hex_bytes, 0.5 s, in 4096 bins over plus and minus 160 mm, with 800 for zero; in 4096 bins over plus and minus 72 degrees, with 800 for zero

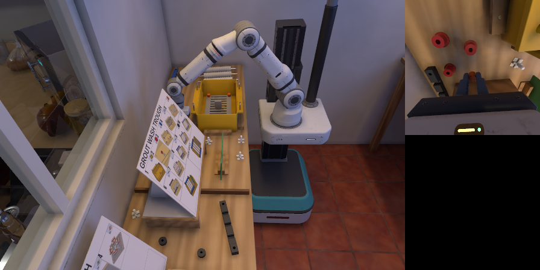R -180 893 1023, -1 98 -20, 100 0 -8, 17. Base. Camera 964, -5 67 74, 100 8 0

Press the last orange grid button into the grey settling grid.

8589AE1C88407FF946FEC800800800
